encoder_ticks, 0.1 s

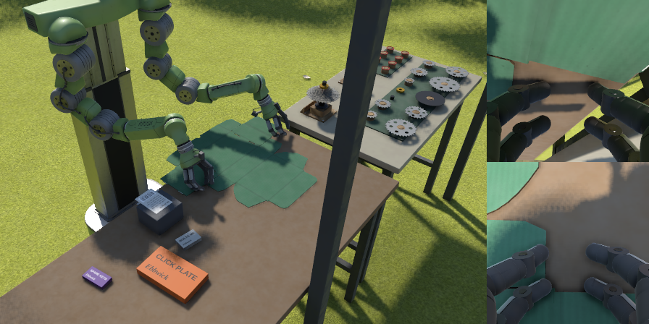R joints -23 -22 63 67 15 -92 141, 562 -51 805, 54 0 -84, -1 -100 0, 33, tips 18 -24 147, 18 24 147, -18 23 147, -18 -24 146. L joints 28 -5 42 74 32 -93 -70, 578 436 805, 52 18 -84, -33 94 0, 32, tips 18 25 147, 18 -23 146, -18 -24 147, -18 24 147. Torso joints 632. Base. Camera 1527 -986 2002, -49 60 -63, 77 64 1
1786,1794,2761,2813,2214,1000,3647,33,18,-24,147,18,24,147,-18,23,147,-18,-24,146,2363,1992,2531,2884,2417,986,1252,32,18,25,147,18,-23,146,-18,-24,147,-18,24,147,632,0,0,2048

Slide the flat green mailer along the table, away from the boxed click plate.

1800,1800,2777,2812,2233,978,3638,33,18,-25,147,18,25,147,-18,25,147,-18,-26,147,2351,1979,2558,2899,2425,950,1280,35,18,25,147,18,-26,147,-18,-25,147,-18,25,147,632,0,0,2048
